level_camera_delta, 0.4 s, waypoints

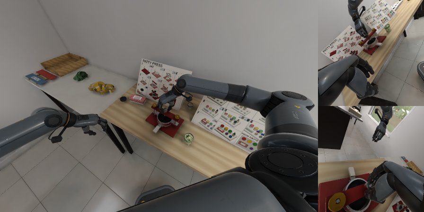R 40 513 431, 0 100 0, -99 0 -10, 22, tips 16 27 123, 25 65 125, 6 65 124, -13 42 57. L -323 511 283, 1 100 1, -82 2 -58, 34, tips 17 -22 124, 26 -72 125, 6 -72 124, -13 -40 66. Base. Camera 644, 0 74 67, 100 0 0

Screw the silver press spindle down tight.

R499500499499575501485t502514497i499493498m500494498r500500500 L500500500t500501500i501500500m500500500r500500499 B500500500
